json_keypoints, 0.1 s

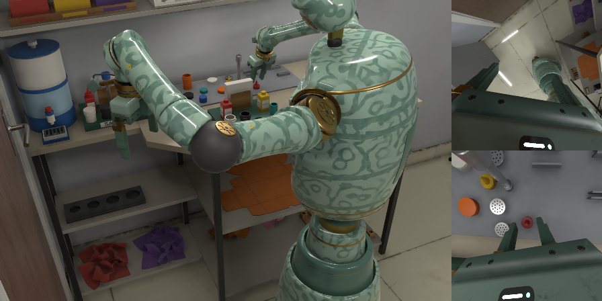R 468 -525 56, 27 -17 -95, -50 -86 1, 40. L 412 410 324, 0 0 -100, 0 -100 0, 110. Base. Camera -135 1150 889, 34 -76 -56, -92 -39 -3
{"right": {"points": [435.2, -504.2, 169.2, 482.9, -499.2, 55.2, 452.7, -551.0, 56.0]}, "left": {"points": [412.5, 410.2, 443.9, 412.5, 345.1, 324.0, 412.4, 475.1, 323.9]}, "base": [0.0, 0.0, 0.000]}

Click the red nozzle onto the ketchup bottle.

{"right": {"points": [435.8, -503.2, 149.6, 483.3, -499.2, 35.5, 453.1, -550.9, 36.8]}, "left": {"points": [412.5, 410.0, 444.0, 412.6, 344.9, 324.0, 412.5, 474.9, 324.0]}}
